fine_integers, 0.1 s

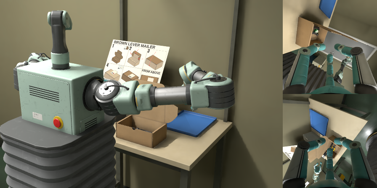R 496 -321 1143, 60 22 -77, -79 32 -53, 28, tips 0 -22 147, 19 11 147, -19 11 147. L 606 194 1065, 14 -93 -35, 77 -12 63, 29, tips 0 23 147, 19 -11 147, -19 -11 147. Base. Camera -888 -911 1703, 80 50 -33, 53 -85 1
49574,-32130,114286,-15001,19568,-2711,2847,0,-2220,14694,1907,1106,14661,-1944,1124,14670,60578,19371,106499,17187,9244,-4626,2866,0,2257,14662,1928,-1100,14660,-1930,-1100,14660,0,0,0

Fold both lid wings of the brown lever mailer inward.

49085,-33103,114635,-16087,18522,-1719,2913,0,-2299,14721,1940,1162,14670,-1911,1164,14687,60857,19316,106404,17513,9248,-4055,2875,0,2256,14667,1982,-1092,14621,-1983,-1091,14621,0,-1,-1
